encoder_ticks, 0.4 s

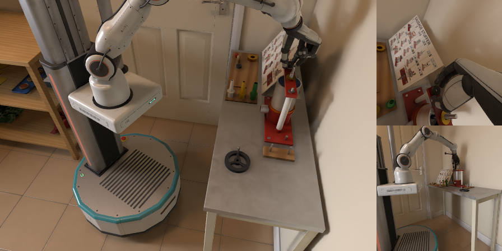R joints -33 34 70 11 53 -57, 643 473 995, 1 -1 -100, 45 89 0, 38, tips 22 36 176, 34 96 178, 9 96 178, -14 57 94, -30 56 85. Torso joints 458. Base. Camera 840 -543 1594, -40 57 -71, 82 57 -1
1677,2436,2843,2169,2652,1398,38,22,36,176,34,96,178,9,96,178,-14,57,94,-30,56,85,458,0,0,2048

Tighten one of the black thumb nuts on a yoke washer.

1691,2464,2801,2200,2719,1280,28,21,42,176,34,90,178,9,89,178,-14,57,93,-30,56,84,458,0,0,2048
